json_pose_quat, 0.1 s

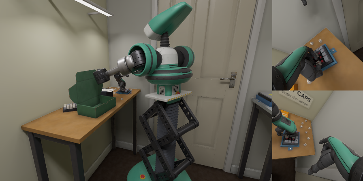R 472 -153 183, 0 0 -100, 100 0 0, 72, tips 15 -12 123, 15 105 124, 6 43 76, -10 39 70, -21 39 62. L 538 11 32, 0 0 -100, -55 83 -1, 9, tips 18 -30 107, 17 -65 108, 7 -43 74, -10 -40 66, -21 -39 60. Base. Camera -607 755 392, 75 -60 -26, -62 -78 0
{"right": {"position": [0.472, -0.153, 0.183], "rotation": [0.000, -0.707, -0.707, 0.000], "gripper": 0.072, "thumb": [0.015, -0.012, 0.123], "index": [0.015, 0.105, 0.124], "middle": [0.006, 0.043, 0.076], "ring": [-0.010, 0.039, 0.070], "little": [-0.021, 0.039, 0.062]}, "left": {"position": [0.538, 0.011, 0.032], "rotation": [0.001, -0.288, 0.958, -0.003], "gripper": 0.009, "thumb": [0.018, -0.030, 0.107], "index": [0.017, -0.065, 0.108], "middle": [0.007, -0.043, 0.074], "ring": [-0.010, -0.040, 0.066], "little": [-0.021, -0.039, 0.060]}, "base": [0.000, 0.000, 0.000]}

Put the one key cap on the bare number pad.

{"right": {"position": [0.475, -0.152, 0.182], "gripper": 0.064, "thumb": [0.015, -0.007, 0.124], "index": [0.015, 0.094, 0.126], "middle": [0.006, 0.044, 0.075], "ring": [-0.010, 0.040, 0.066], "little": [-0.021, 0.039, 0.059]}, "left": {"position": [0.538, 0.011, 0.037], "gripper": 0.013, "thumb": [0.017, -0.026, 0.106], "index": [0.017, -0.068, 0.107], "little": [-0.022, -0.040, 0.059]}}
